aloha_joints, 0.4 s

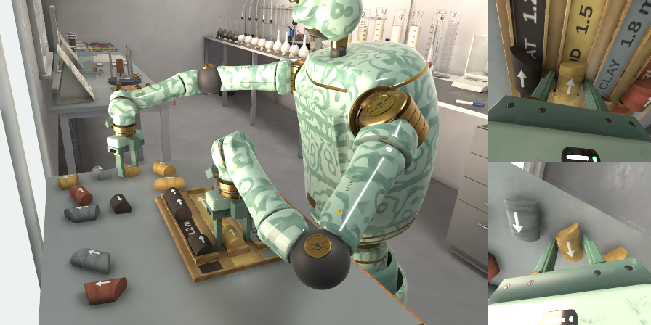R joints 101 32 -101 56 -113 92 37, 665 -295 19, 1 0 -100, -64 -77 0, 48. L joints 64 39 -60 128 120 -140 -128, 408 158 29, 0 0 -100, -98 -20 0, 56. Torso joints 196. Base. Camera 544 888 526, -19 -90 -39, -98 20 2
[1.121, 0.689, -1.052, 2.237, 2.090, -2.444, -2.234, 0.51, 1.763, 0.551, -1.756, 0.969, -1.980, 1.604, 0.639, 0.44, 0.196, 0.000, 0.000, 0.000]

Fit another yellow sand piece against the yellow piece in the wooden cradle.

[1.152, 0.692, -1.065, 2.242, 2.116, -2.445, -2.216, 0.51, 1.775, 0.559, -1.757, 0.985, -1.982, 1.614, 0.642, 0.30, 0.196, 0.000, 0.000, 0.000]
